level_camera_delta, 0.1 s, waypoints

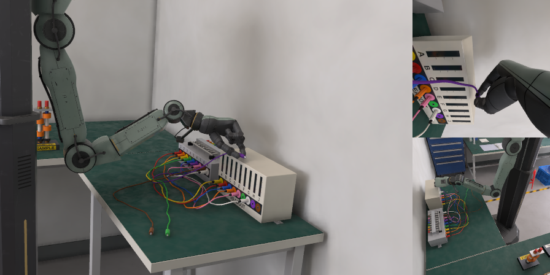R 149 473 1622, 61 56 -56, 77 -27 58, 0, tips 19 42 148, 22 68 150, 8 54 76, -13 52 67. Base. Camera 663, 2 26 97, 100 -8 0

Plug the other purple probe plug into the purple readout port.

R501505502500501500499t501507498i501493498m500500500r500500500 B500500500
